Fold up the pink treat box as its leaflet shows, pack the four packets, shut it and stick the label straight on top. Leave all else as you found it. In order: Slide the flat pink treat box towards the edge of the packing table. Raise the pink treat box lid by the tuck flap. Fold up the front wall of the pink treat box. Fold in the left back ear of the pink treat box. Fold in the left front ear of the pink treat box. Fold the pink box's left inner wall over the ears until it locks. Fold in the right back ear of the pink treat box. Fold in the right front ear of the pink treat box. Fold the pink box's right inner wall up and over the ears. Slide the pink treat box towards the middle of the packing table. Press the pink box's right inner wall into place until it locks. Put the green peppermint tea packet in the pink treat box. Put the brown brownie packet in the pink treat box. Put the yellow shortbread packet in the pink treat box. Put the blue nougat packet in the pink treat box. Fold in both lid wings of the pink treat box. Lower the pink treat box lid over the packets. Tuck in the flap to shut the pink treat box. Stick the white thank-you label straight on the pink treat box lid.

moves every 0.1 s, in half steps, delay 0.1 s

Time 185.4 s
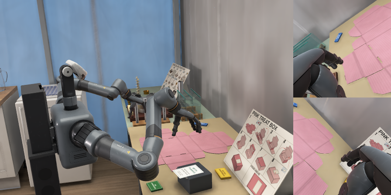C516 R538651607499600499593501537096t517487622i529606624m506607625r482607621e493648522 L479662710500600499407500463096t517513622i529394623m506393625r482393621e369610728

hold
R500496500 L500496500
R500488500e500488500 L500488500e500488500
R500478500e500476500 L500476500e500476500
R500466500e500466500 L500466500e500466500
R498458499e502460501 L498458499e500462500
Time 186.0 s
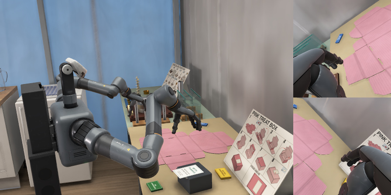C516 R538648607499600499593501537096t517487622i529606624m506607625r482607621e493646522 L479659710500600499407500463096t517513622i529394623m506393625r482393621e369607728

R500448500e503456503 L500448500e500460500
R500452500e501458503 L500454500e500460500
R500460500e500460500 L500460500e500458500
R500462500e498460499 L500462500e500458500
R500458500e500458500 L500458500e500458500
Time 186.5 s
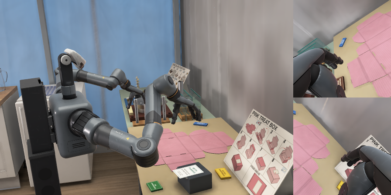C516 R538635607499600499593501537096t517487622i529606624m506607625r482607621e493634522 L479646710500600499407500463096t517513622i529394623m506393625r482393621e369596728

R500458500e500458500 L500456500e500458500
R500458500e500458500 L498458499e500458500
R500458500e500458500 L500458500e500458500
R498458499e500458500 L500458500e500458500
R498458499e500458500 L500460500e500458500
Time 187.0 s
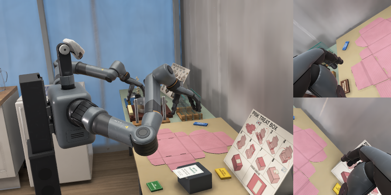C516 R538624607499600499593501537096t517487622i529606624m506607625r482607621e493623522 L479635710500600499407500463096t517513622i529394623m506393625r482393621e369585728

R500458500e500458500 L500460500e500458500
R500458500e500458500 L500458500e500458500
R500460500e500458500 L500458500e500458500
R500458500e500458500 L500458500e500458500
R500460500e500460500 L500460500e500458500
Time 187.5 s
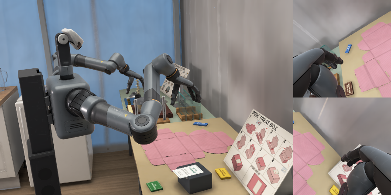C516 R538611607499600499593501537096t517487622i529606624m506607625r482607621e493609522 L479622710500600499407500463096t517513622i529394623m506393625r482393621e369571728

R500462500e498460499 L500462500e500460500
R500470500e497464497 L500468500e500460500
R500480500e497474497 L500478500e500468500
R500490500
R500498500
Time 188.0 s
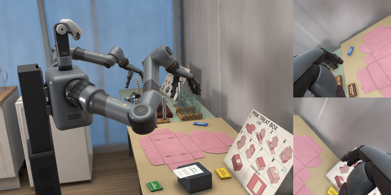C516 R538604607499600499593501537096t517487622i529606623m506607625r482607621e493601522 L479615710500600499407500463096t517513622i529394623m506393625r482393621e369563728

hold
L500498500
hold
hold
B500500496
B500500489
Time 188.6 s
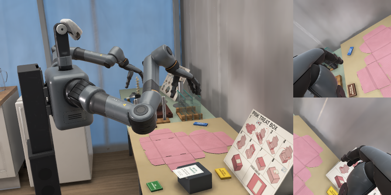C516 R538604607499600499593501537096t517487622i529606623m506607625r482607621e493601522 L479615710500600499407500463096t517513622i529394623m506393625r482393621e369563728

B500500479
R500500496 B500500469
L501498496 B500500461
B500500454
B500500448
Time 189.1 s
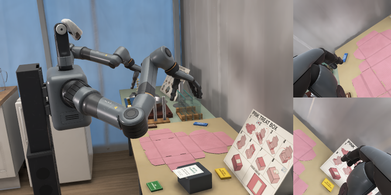C516 R538604592499600499596501528096t517487622i529606623m506607625r482607621e485601513 L490615701500600499404500473096t517513622i529394623m506393625r482393621e379563730

L501500498 B500500442
B500500436
B500500430
R500498496 B500500425
B500500422
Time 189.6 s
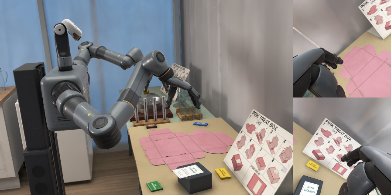C516 R530604558499600500600501504096t517487622i529606623m506607625r482607621e462601495 L510615675500600499400500496096t517513622i529394623m506393625r482393621e408562730

B500500420
B500500418
B500500417
B500500417
B500500419
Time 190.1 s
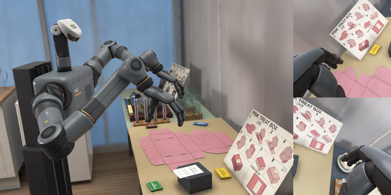C516 R510604519499600500596501474096t517487622i529606623m506607625r482607621e426601480 L525615637499600500404500526096t517513622i529394623m506393625r482393621e445562720

B500500421
B500500425
R499500502 B500500429
B500500434
B500500440
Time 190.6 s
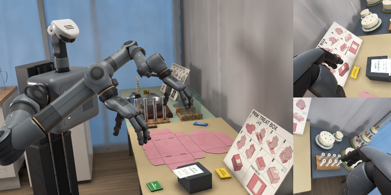C516 R480604489499600500585501447096t517487622i529606623m506607625r482607621e388601476 L529615598499600500415500553096t517513622i529394623m506393625r482393621e476562700

B500500447
B500500454
R501498503 B500500461
L501500503 B500500469
R502500501 B500500477
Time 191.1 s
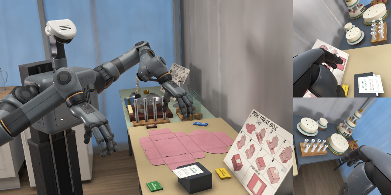C516 R458604476499600501574501433096t517487622i529606623m506607625r482607621e363601480 L525615574499600500426500567096t517513622i529394623m506393625r482393621e493562682

R502500501 L501500503 B500500486
R504500501 L501500503
B493500500
B480500502
B466500501
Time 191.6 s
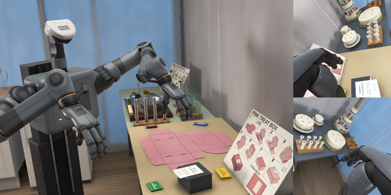C516 R453605474499600501572501430096t517487622i529606623m506607625r482607621e357601482 L524616570499600500428499570096t517513622i529394623m506393625r482393621e496562679

B454500501
B445500501
R493496506 B441500501
B440500501
B443500501
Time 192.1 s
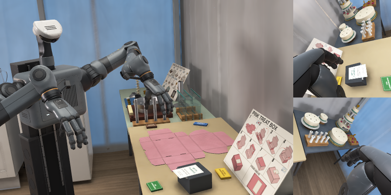C516 R432604495499600500572501430096t517487622i529606623m506607625r482607621e339601499 L503615591499600500428500570096t517513622i529394623m506393625r482393621e477562697

B449500501
B458500501
B470500501
B484500500
B496500502
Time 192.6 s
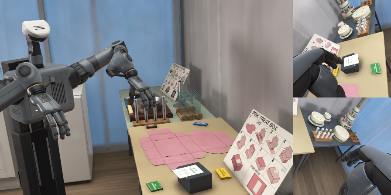C516 R416603512500600500572500431096t517487622i529606623m506607625r482607621e321601517 L486615608500600499428500569096t517513622i529394623m506393625r482393621e459563715

B502500509
B505500520
L501500503 B506500532
R500496506 B507500541
R502498505 L500498506 B509500550
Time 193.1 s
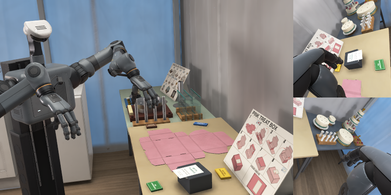C516 R429604515499600501578501437096t517487622i529606623m506607625r482607621e333601514 L491615617499600500422500563096t517513622i529394623m506393625r482393621e453563722

R504500501 L501500503 B511500557
B512501565
B513501570
R501500503 B514501575
B515501577
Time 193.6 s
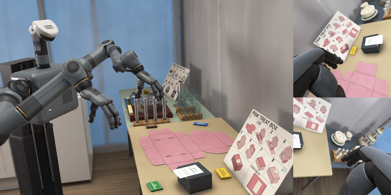C516 R460604530499600500590501455096t517487622i529606623m506607625r482607621e362601508 L498615643499600500411500545096t517513622i529394623m506393625r482393621e440563736

L499500504 B515501580
B515501581
B515501580
B515501577
B514501573
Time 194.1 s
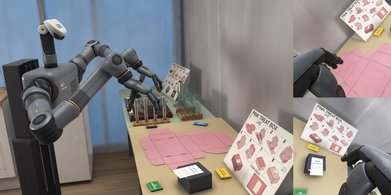C516 R495604562499600500599501484096t517487622i529606623m506607625r482607621e408601511 L498615681499600499401500516096t517513622i529394623m506393625r482393621e415563752

B513501568
L500498500 B512501561
L501498498 B510501554
B508501545
R497498497 B507501536
